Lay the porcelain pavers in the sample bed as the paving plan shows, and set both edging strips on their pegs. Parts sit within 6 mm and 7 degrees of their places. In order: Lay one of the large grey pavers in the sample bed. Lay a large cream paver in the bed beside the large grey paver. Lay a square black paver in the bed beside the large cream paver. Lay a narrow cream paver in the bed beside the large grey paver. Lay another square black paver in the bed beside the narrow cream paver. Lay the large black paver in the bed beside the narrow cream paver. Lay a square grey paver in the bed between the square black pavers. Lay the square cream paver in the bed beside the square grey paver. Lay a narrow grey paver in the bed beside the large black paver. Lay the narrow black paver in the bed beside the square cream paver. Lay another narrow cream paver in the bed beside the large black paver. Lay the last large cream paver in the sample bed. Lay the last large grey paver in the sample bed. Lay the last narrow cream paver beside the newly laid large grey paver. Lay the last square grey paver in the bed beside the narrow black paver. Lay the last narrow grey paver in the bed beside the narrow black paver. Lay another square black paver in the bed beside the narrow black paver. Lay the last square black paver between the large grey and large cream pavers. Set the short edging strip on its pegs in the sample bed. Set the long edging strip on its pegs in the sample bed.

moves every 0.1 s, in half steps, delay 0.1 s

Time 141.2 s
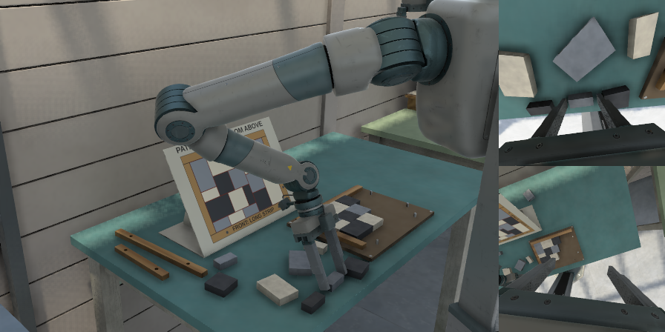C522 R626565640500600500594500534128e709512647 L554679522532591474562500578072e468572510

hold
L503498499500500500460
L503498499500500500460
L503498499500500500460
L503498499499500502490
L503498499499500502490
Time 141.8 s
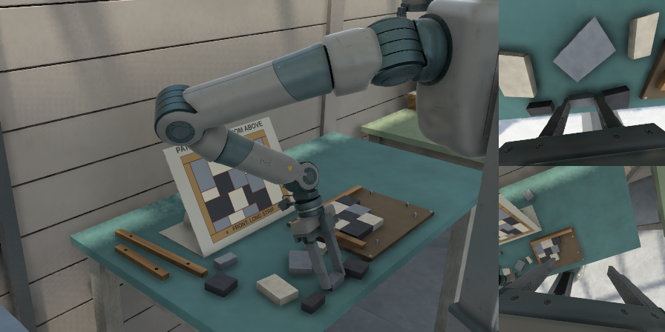C522 R626565640500600500594500534128e709512647 L554679522532591475562500578056e468572510

L503498499500500500490
hold
hold
hold
hold
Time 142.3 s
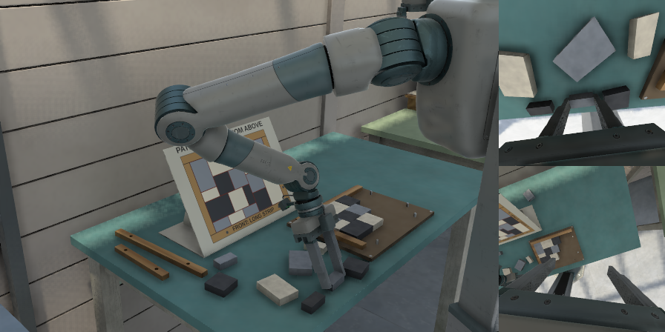C522 R626565640500600500594500534128e709512647 L554679522532591475562500578056e468572510

hold
L503476499
L504454501
L514430517502502501500
L527426536
L545440563500504500500e509504578
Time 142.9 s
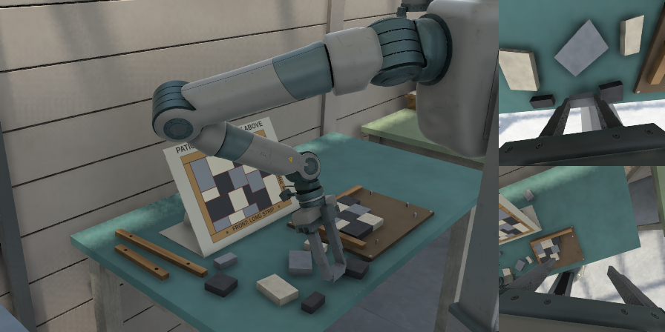C522 R626565640500600500594500534128e709512647 L555672523532591475562500578056e467570509

L560462584498506499500e521522618
L569482599e535534641
L574494605500504500500e545538642
L576496606500504500500e551534638
L576498604502504501500e557528631
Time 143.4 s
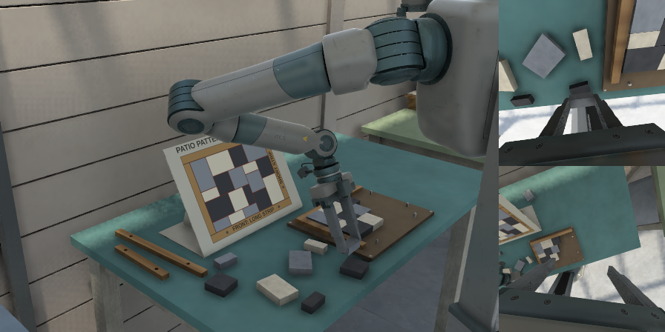C522 R626565640500600500594500534128e709512647 L568666542531591473565500576056e471574530

L576498606502504501500e561524624
L574500603503504499500e566516617
L568502597501504498500e564514602
L561506586
L544514566
